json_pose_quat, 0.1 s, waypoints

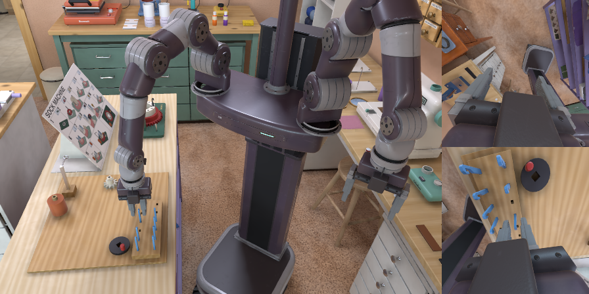R 432 -214 903, 0 0 -100, 61 -79 0, 24. L 273 389 1153, 0 0 -100, 0 -100 0, 94. Base. Camera 924 372 1738, -68 -40 -62, -53 85 3
{"right": {"position": [0.432, -0.214, 0.903], "rotation": [0.002, 0.947, 0.320, 0.000], "gripper": 0.024}, "left": {"position": [0.273, 0.389, 1.153], "rotation": [0.001, 1.000, 0.000, -0.001], "gripper": 0.094}, "base": [0.000, 0.000, 0.000]}

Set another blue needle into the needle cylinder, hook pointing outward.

{"right": {"position": [0.432, -0.214, 0.905], "rotation": [0.003, 0.947, 0.320, 0.002], "gripper": 0.000}, "left": {"position": [0.273, 0.389, 1.154], "rotation": [0.001, 1.000, 0.000, 0.000]}, "base": [0.000, 0.000, 0.001]}
